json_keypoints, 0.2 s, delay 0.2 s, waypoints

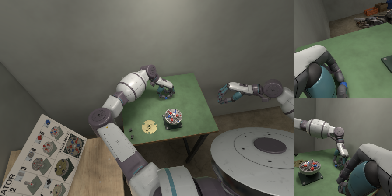R 564 -222 185, -8 50 -86, 75 60 28, 0, tips 20 51 152, 30 65 155, 5 64 154. L 750 53 12, -30 -2 -95, -13 99 2, 0, tips 24 -42 133, 27 -71 136, 9 -54 86. Base. Camera 45 285 1029, 58 -8 -81, -13 -99 0
{"right": {"points": [574.1, -282.5, 288.7, 556.9, -228.5, 182.4, 571.9, -216.4, 188.0], "thumb": [20.3, 50.9, 152.4], "index": [30.2, 65.0, 154.5], "middle": [5.5, 63.7, 154.3]}, "left": {"points": [786.4, 55.1, 126.2, 748.6, 62.5, 12.2, 751.2, 42.7, 11.8], "thumb": [24.3, -42.3, 133.5], "index": [27.0, -71.1, 135.8], "middle": [8.9, -53.7, 86.2]}, "base": [0.0, 0.0, 0.000]}

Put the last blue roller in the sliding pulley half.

{"right": {"points": [573.7, -281.5, 287.9, 556.5, -227.5, 181.7, 571.4, -215.4, 187.3], "thumb": [21.3, 54.1, 151.9], "index": [30.2, 62.3, 153.9], "middle": [5.6, 61.9, 152.8]}, "left": {"points": [786.4, 54.8, 132.3, 748.6, 62.9, 18.2, 751.2, 42.3, 17.8], "thumb": [24.9, -44.8, 131.9], "index": [27.8, -68.6, 134.2], "middle": [8.9, -54.7, 83.3]}, "base": [0.0, -0.3, -0.001]}
